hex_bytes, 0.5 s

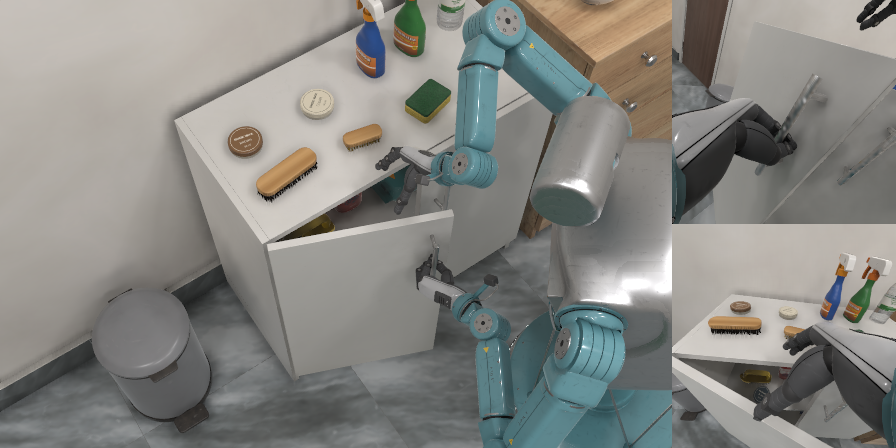R 57 1374 930, -54 83 -15, -27 0 96, 96, tips 16 -9 124, 21 102 125, 4 103 125. L 155 1606 884, 1 36 93, 100 0 -1, 0, tips 14 -46 122, 21 -47 124, 4 -47 123. Camera 2255, -3 85 52, 100 4 0

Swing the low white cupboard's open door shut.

8017FF8008008008000008008008008008008008008008009956C6C1CA51839723FFF8008008007FE7F2809800800800
